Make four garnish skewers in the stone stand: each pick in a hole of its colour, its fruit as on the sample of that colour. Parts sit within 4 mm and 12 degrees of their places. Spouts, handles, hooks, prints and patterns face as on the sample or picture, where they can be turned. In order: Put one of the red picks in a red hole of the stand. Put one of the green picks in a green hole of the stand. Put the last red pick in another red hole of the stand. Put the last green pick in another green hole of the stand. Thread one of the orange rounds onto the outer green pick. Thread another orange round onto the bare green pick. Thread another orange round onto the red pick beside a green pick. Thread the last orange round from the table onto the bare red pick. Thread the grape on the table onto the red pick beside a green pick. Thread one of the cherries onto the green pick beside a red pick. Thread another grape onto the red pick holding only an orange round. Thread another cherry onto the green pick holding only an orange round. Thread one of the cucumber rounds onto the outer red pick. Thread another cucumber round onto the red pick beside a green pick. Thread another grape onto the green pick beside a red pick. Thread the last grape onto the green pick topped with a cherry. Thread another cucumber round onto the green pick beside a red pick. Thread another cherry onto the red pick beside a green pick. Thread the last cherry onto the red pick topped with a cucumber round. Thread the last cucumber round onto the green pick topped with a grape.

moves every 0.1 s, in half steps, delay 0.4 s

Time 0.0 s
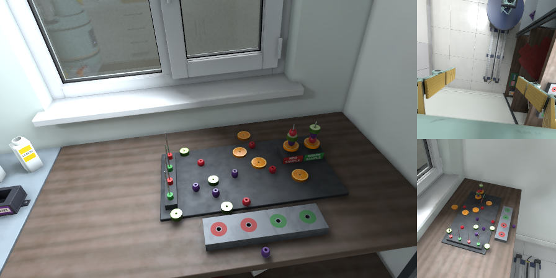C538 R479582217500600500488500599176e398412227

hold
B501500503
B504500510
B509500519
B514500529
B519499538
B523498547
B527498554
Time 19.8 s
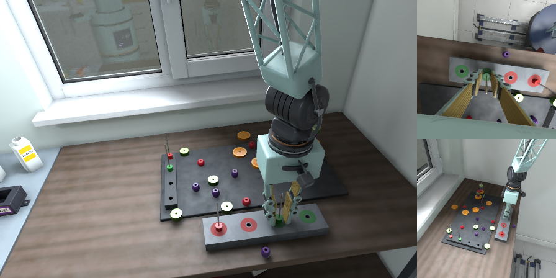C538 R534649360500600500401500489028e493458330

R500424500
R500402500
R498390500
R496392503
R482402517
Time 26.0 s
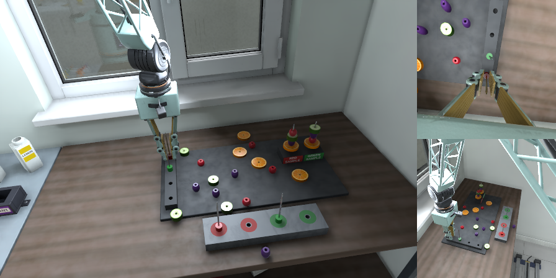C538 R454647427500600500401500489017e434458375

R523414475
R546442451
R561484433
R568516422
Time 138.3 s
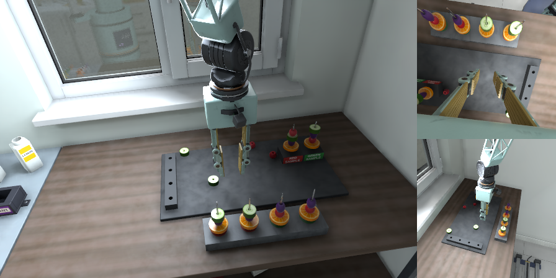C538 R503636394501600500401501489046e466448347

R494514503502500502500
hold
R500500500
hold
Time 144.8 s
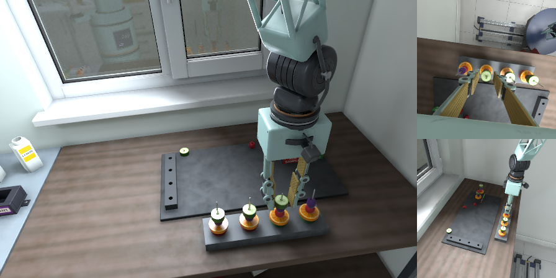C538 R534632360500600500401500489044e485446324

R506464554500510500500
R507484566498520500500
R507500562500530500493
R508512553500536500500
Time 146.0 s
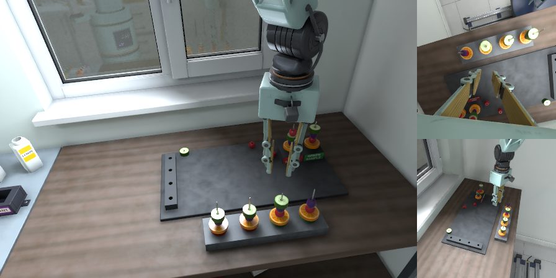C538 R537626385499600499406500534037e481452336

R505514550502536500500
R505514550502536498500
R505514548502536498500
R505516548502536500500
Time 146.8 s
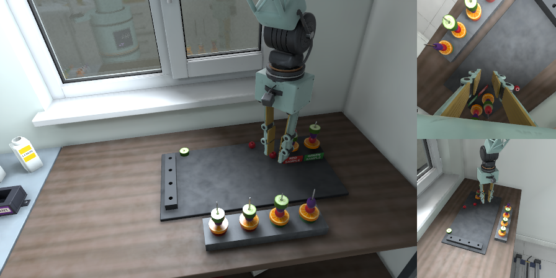C538 R539632405500600499436501577037e481463348

R505520548502534500500
R507526548502534498500
R507532548502532498500
R505532534502522500500
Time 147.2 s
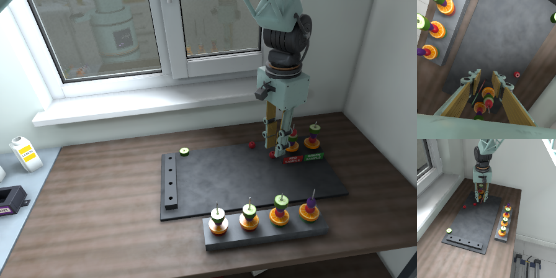C538 R541635417500600499462501593037e482472355

R503528518504510499500
R501518506
hold
hold
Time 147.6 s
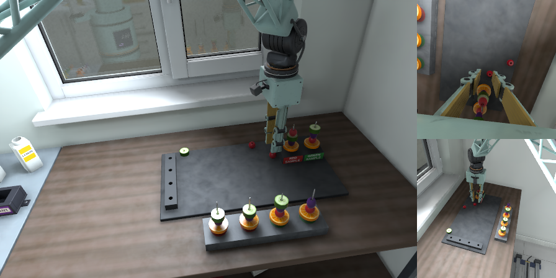C538 R542641426500600499484501599037e482479360

hold
R500514500
R500526500
R500534500
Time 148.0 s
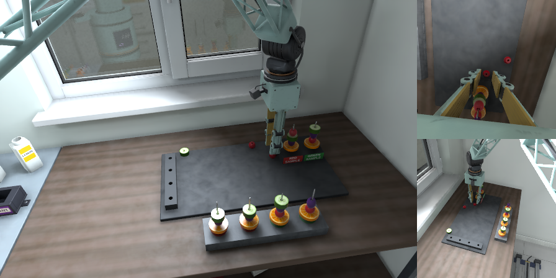C538 R542645428500600500489500599037e483483362

R500530500
R500524500
R500518500
hold
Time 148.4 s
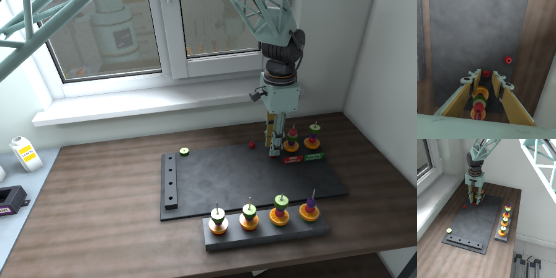C538 R542647428500600500488500599037e484484362

hold
hold
R500500500500500500482
hold
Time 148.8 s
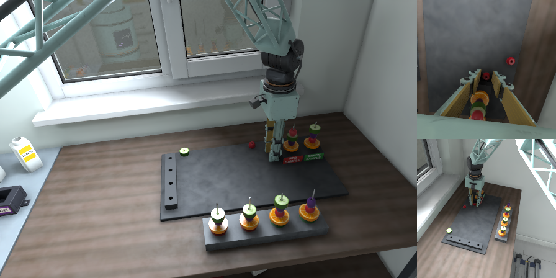C538 R542653428500600500488500599037e485488363

hold
hold
hold
hold
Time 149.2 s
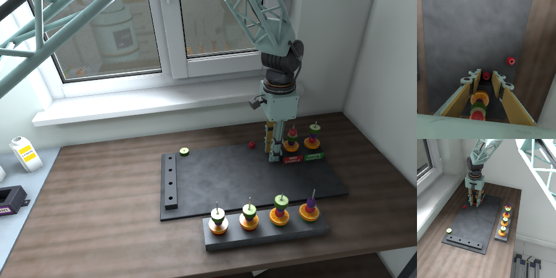C538 R542653428500600500488500599035e485488363

R500484500
R497466496
R488446475500496500500
R481436448498490500500
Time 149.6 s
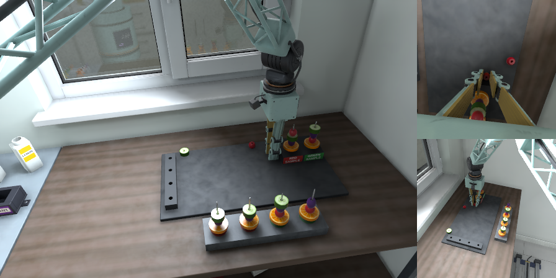C538 R542653428500600500488500599022e485488363

R471434425498478500500
R466444414498468500500
R462454406498462502500
R462458402496462503500
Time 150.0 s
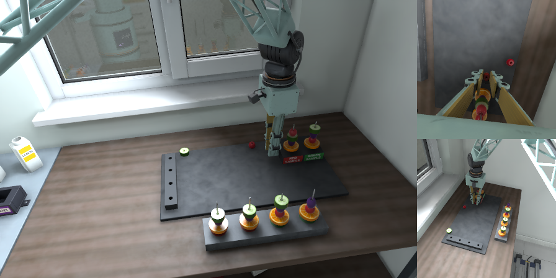C538 R540645425500600501486499599022e483482361

R462460402496462503500
R462460404496462503500
R462460402495462505500
R462460402495462505500
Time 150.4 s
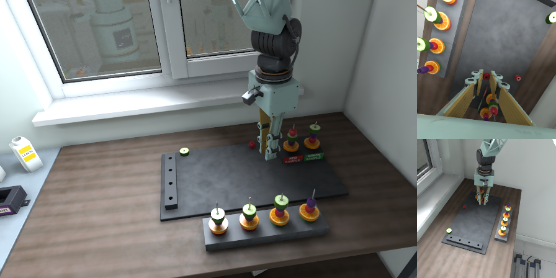C538 R532632403502600502459499591022e477457346

R462462402494462503500
R462464402494462503500
R462470404494466503500
R465480410496472503500
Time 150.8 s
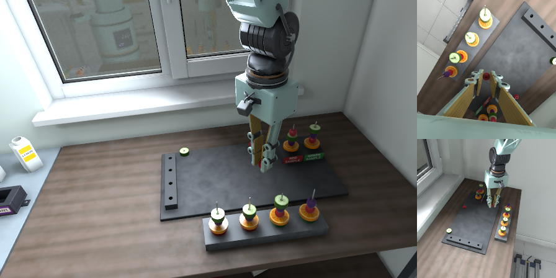C538 R525624385501600502438499578022e474446337

R477498437496484503500
R487512465
R496516488
hold
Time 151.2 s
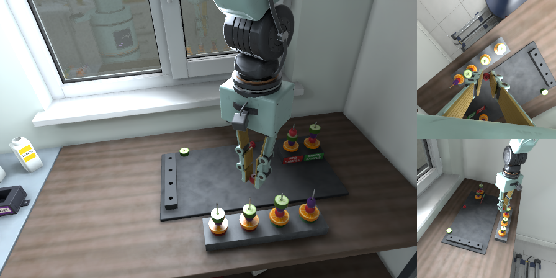C538 R516617364501600502419500559022e469433324

hold
hold
R500508500
R500520502
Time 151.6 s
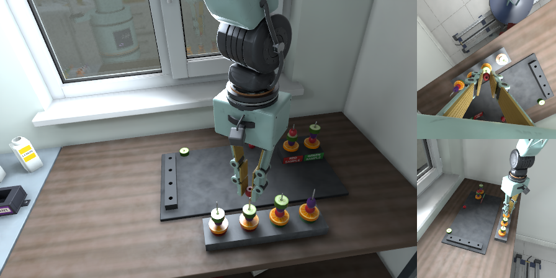C538 R514618357500600501417500555022e469431320

R500530502
R500534500
R500542498
R500550500
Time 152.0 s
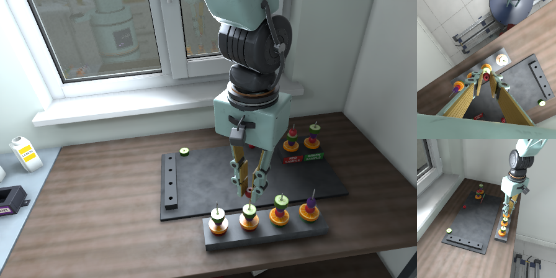C538 R514620357500600500417500555022e470432321

R498544500
R498530500
R500514498
hold
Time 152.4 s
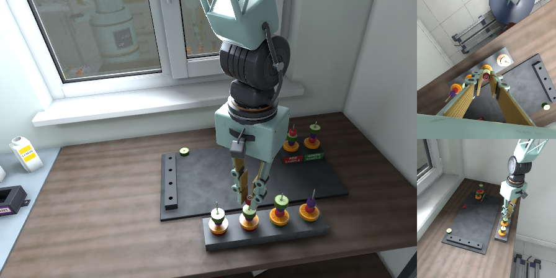C538 R514629357500600500417500555021e475438325

hold
hold
R500504500500500500513
hold
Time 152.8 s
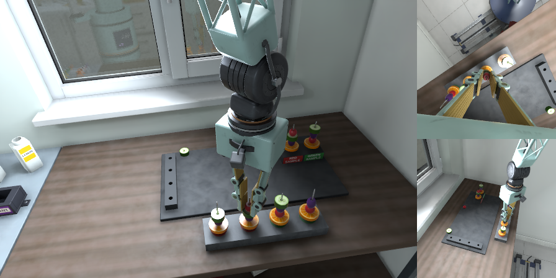C538 R514632357500600500417500555022e476440326

hold
hold
hold
hold
R500490500
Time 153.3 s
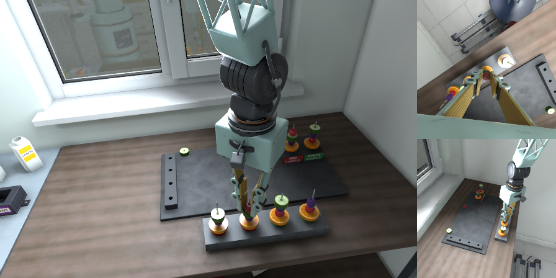C538 R514633357500600500417500555034e477440326

R500472500
R501446504500498500500
R501422510
R505426532500494500500
R509460565498486500500
